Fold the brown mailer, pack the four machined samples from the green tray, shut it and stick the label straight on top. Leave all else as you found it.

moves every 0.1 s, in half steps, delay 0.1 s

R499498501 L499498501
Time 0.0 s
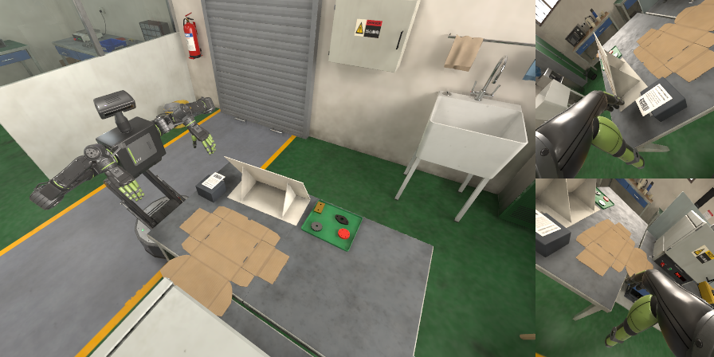C544 R339703448499600501585501447096t515488623i521606624m504606625r487607622l472604602e258691431 L405705527499600501415499552096t515512623i521394624m504394625r487393622l472396602e399682611

R499494501 L499494501
R499482501e500484500 L499482501e500484500
R500464503e500466500 L499464501e500466500
R500450503e501454501 L500450503e500456500
R497446503e504454501 L499446504e499454499
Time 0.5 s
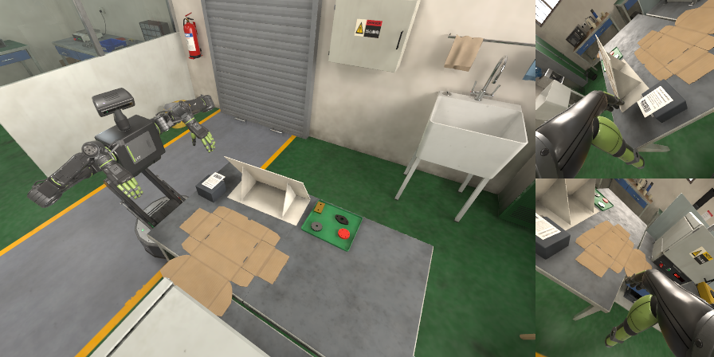C544 R339697448499600501585501447096t515488623i521606624m504606625r487607622l472604602e258685431 L405699527499600501415499552096t515512623i521394624m504394625r487393622l472396602e399676611

R497452503e503458500 L497452503e500456500
R500452503e501456499 L499454501e500456500
R500454503e500456500 L499456501e500458500
R500458503e500458500 L499458501e500460500
R497460503e499460499 L497460503e500460500
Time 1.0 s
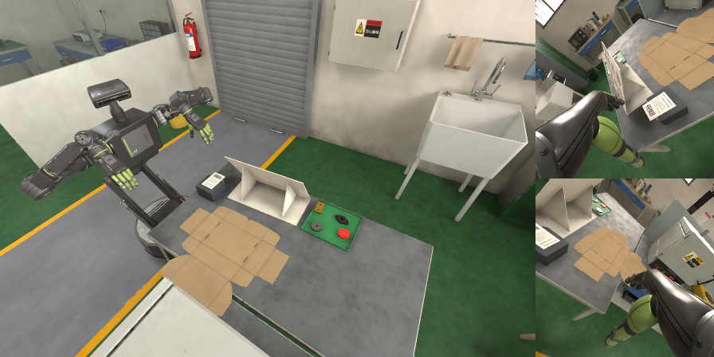C544 R339686448499600501585501447096t515488623i521606624m504606625r487607622l472604602e259675431 L405687527499600501415499552096t515512623i521394624m504394625r487393622l472396602e399667610

R497462503e496460499 L499462504e500460503
R499472501e496468499 L500474503e502468504
hold
hold
L497498503
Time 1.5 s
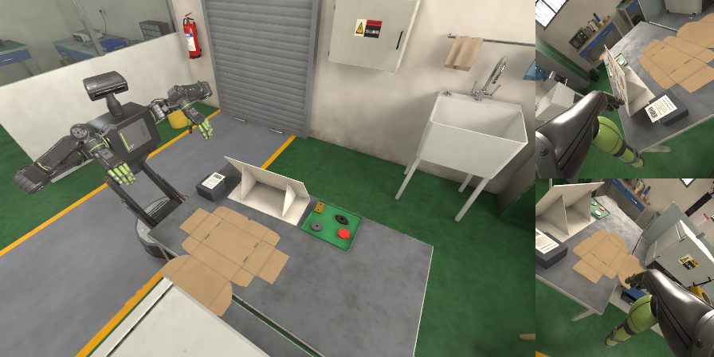C544 R339679448499600501585501447096t515488623i521606624m504606625r487607622l472604602e258666431 L405681527499600501415499552096t515512623i521394624m504394625r487393622l472396602e399658611

L497494503
hold
hold
R500498506503500500500
R500502508507500498500
R502506515514502496500
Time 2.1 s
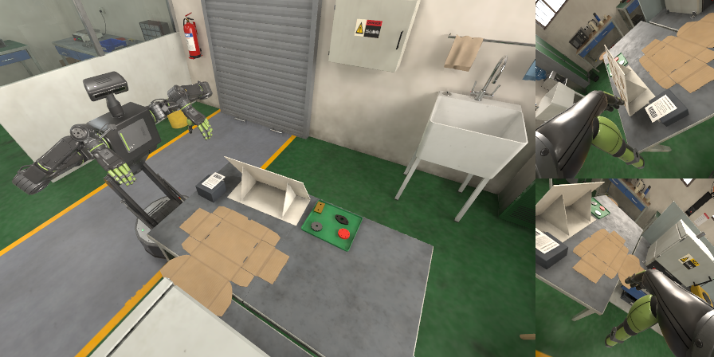C544 R339679448499600502585501447096t515488623i521606624m504606625r487607622l472604602e258667431 L405681527499600501415499552096t515512623i521394624m504394625r487393622l472396602e399658611

R503510521522502496500
R504510528531504496500
R505510534538506497500e487510499
R505510539545508495500e483510501
R505504545554510494500e479516500
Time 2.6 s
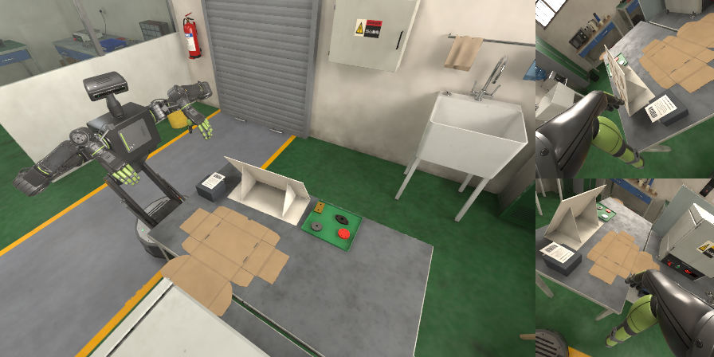C544 R341683456504596529583513446096t515488623i521606624m504606625r487607622l472604602e255670431 L405681527499600501415499552096t515512623i521394624m504394625r487393622l472396602e399658611

R505498548562514494500e477516501
R507490549569518495500e475518501
R508478545578522497500e476518503
R509466538584526500500e473522503
R510454528591530501500e469524504
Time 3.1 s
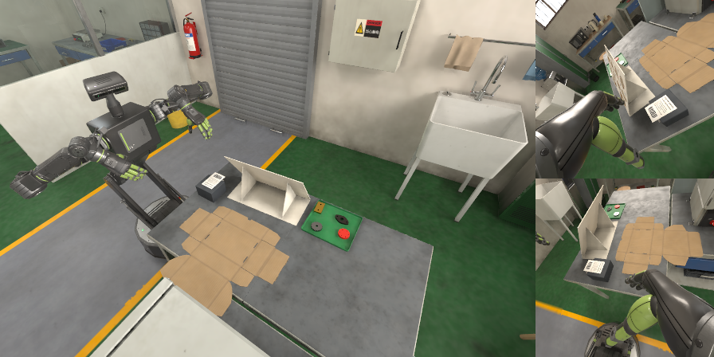C544 R343680468516566573577539449096t515488623i521606624m504606625r487607622l472604602e250673431 L405681527499600501415499552096t515512623i521394624m504394625r487393622l472396602e399658611

R512442514598532505500e468520506
R515432492604536507500e466520507
R517428467610540510500e464518510
R515428441614542514500
R514434413618542515500
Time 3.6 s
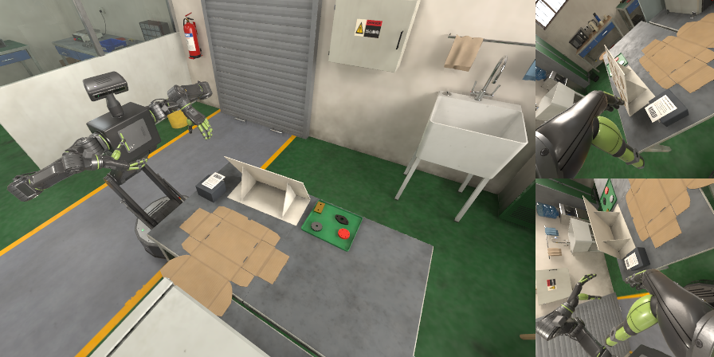C544 R348661469544486589562577482096t515488623i521606624m504606625r487607622l472604602e241679433 L405681527499600501415499552096t515512623i521394624m504394625r487393622l472396602e399658611

R510448388623542516500
R503466362627542517500
R493488343631544516500
R478512330632546511500
R460538324635548508500
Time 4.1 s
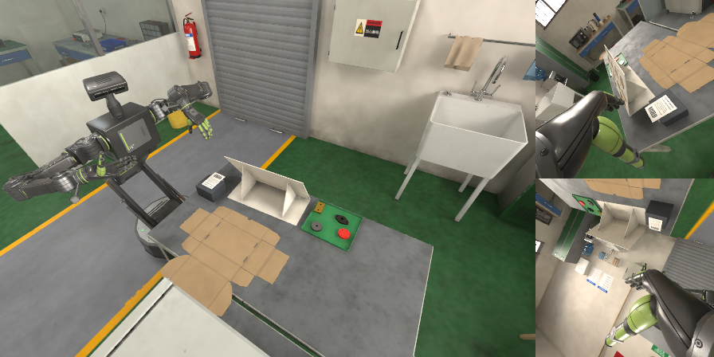C544 R350649427573432495559559554096t515488623i521606624m504606625r487607622l472604602e229683439 L405681527499600501415499552096t515512623i521394624m504394625r487393622l472396602e399658611

R438560323638550505500
R418578337636552498500
R401586362630554490500
R394586394618552485500e459516528
R391580424605552482500e463510529
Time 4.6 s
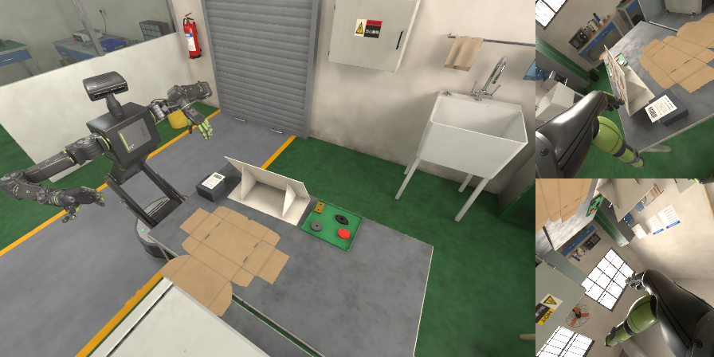C544 R328672381546498411587482545096t515488623i521606624m504606625r487607622l472604602e217685446 L405681527499600501415499552096t515512623i521394624m504394625r487393622l472396602e399658611

R394574448594552479500
R401568470585550477500
R409564485577548475500e474520525
R416562497570546476500e476524524
R425556508563542478500e480524522
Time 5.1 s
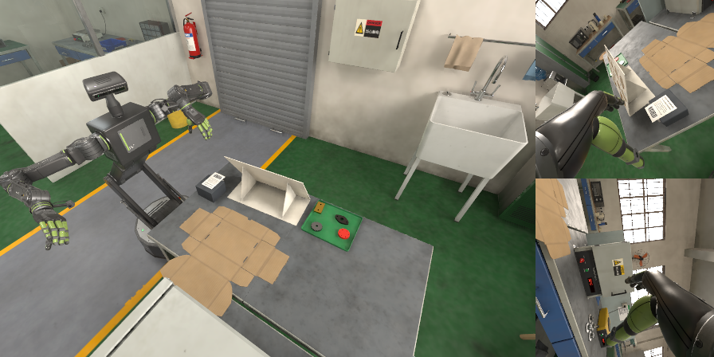C544 R299695371513564425584452474096t515488623i521606624m504606625r487607622l472604602e210689453 L405681527499600501415499552096t515512623i521394624m504394625r487393622l472396602e399659611

R434552516556540480500e485522519
R443548521550536480500e487518518
R452544524544534483500e489518515
R459538525539530487500e492516512
R467530524532524488500e492512512
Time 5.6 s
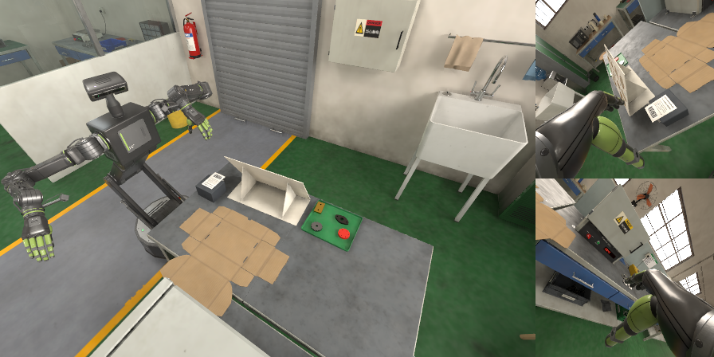C544 R283710377508591459557462427096t515488623i521606624m504606625r487607622l472604602e206694458 L404681527499600501415499552096t515512623i521394624m504394625r487393622l472396602e399658611

R474526523528520490500e493510510
R481518518522516493500e497510506
R488512513515510495500e500508503
R495508509508506500500
R497502506
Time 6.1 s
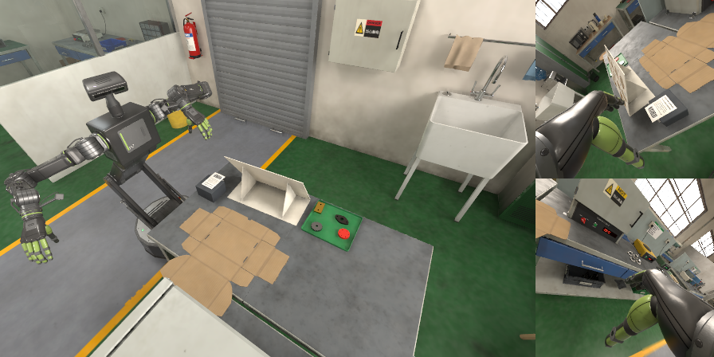C544 R278716382511597477543475414096t515488623i521606624m504606625r487607622l472604602e205696460 L404681527500600501415499552096t515512623i521394624m504394625r487393622l472396602e399658611

R500498503500500500500
hold
hold
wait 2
R500496503
R502494504
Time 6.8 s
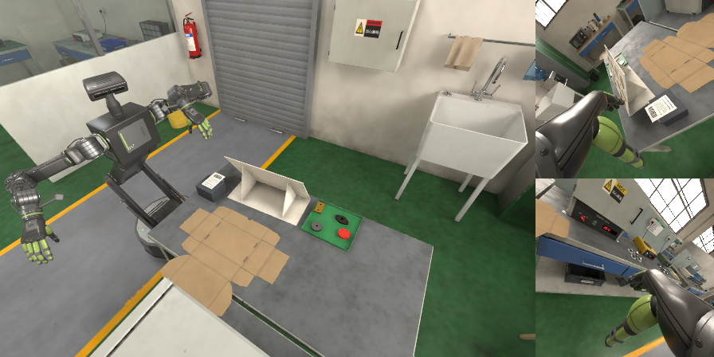C544 R278717383510597478542476413096t515488623i521606624m504606625r487607622l472604602e205696460 L404681527499600501415499552096t515512623i521394624m504394625r487393622l472396602e399658611

hold
hold
hold
B501500502
B503498508
B506496518
